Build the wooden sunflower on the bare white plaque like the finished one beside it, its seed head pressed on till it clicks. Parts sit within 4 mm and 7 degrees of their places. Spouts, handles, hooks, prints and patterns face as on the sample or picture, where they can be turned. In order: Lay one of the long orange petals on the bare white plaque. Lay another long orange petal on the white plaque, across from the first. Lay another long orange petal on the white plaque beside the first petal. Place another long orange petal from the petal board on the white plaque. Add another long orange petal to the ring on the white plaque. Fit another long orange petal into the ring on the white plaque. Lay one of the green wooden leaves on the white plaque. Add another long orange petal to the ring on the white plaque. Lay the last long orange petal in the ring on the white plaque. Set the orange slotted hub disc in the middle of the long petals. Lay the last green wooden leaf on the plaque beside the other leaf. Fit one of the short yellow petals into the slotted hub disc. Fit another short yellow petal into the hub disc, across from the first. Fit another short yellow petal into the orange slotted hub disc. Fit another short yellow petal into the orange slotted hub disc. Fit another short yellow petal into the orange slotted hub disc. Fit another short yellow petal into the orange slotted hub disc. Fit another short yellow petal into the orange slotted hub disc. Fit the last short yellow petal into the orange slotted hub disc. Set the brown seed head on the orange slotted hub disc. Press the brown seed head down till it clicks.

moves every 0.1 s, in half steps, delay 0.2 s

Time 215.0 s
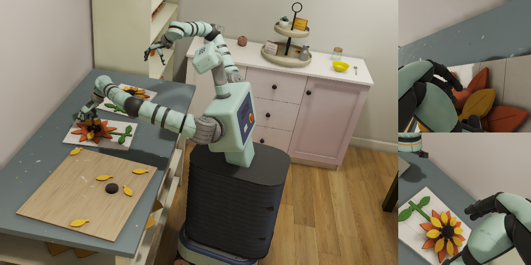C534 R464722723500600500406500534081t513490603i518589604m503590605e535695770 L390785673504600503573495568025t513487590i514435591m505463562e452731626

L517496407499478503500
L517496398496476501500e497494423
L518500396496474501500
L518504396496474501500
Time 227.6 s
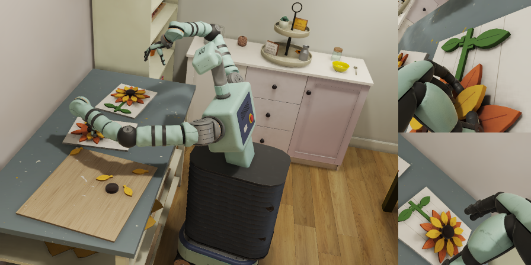C534 R464722723501600500406500534081t513490603i518589604m503590605e535695770 L409791653496600497427495432019t513483591i514440592m505463556e450751598

Li500497500
Lt500500499m500500503
Lt500499500m500500504
Lm500500504
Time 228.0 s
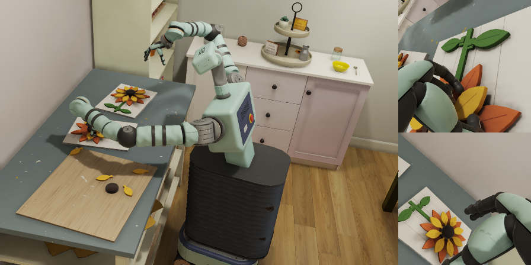C534 R464722723501600500406500534081t513490603i518589604m503590605e535695770 L409790652496600497427495432023t513485591i514437592m505463557e450750598

L502494499t500502500i499498499m500500503
L502480499
L506470498
L512478487m500500501
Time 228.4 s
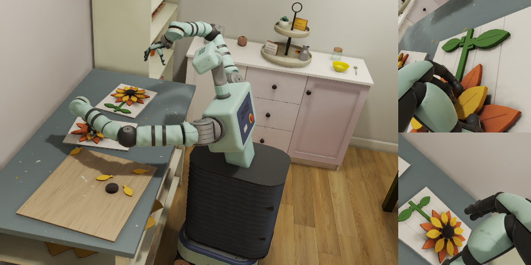C534 R464722723501600500406500534081t513490603i518589604m503590605e535695770 L408788652495600497427495432025t513487590i513435591m505463562e450750599

L517492472500502500500
L526498453501502497500
L536500434501502497500
L543500418503504497500
